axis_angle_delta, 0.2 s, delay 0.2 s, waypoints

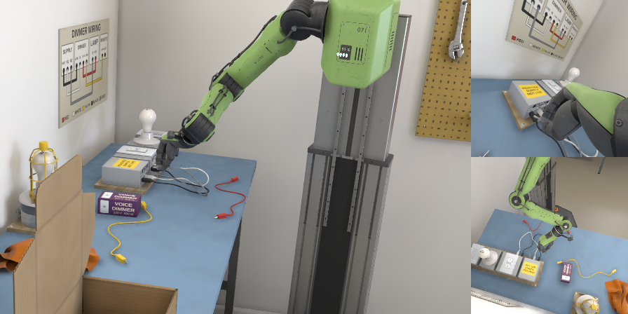R 215 -513 102, -3 -30 -95, -64 -73 25, 6, tips 16 35 124, 24 56 125, 7 57 125, -10 43 56. Base. Camera 1812 301 701, -90 -33 -30, -36 93 9

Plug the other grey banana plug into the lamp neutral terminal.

position: 0.0 0.0 0.0; rotation: 0.43 -0.81 0.41 0.5; gripper: 0.0; thumb: 0.3 2.5 -1.0; index: -0.3 -1.4 -0.6; middle: -0.1 -1.2 -0.6; ring: 0.0 -0.1 0.0
base: 0.0 0.0 -13.7
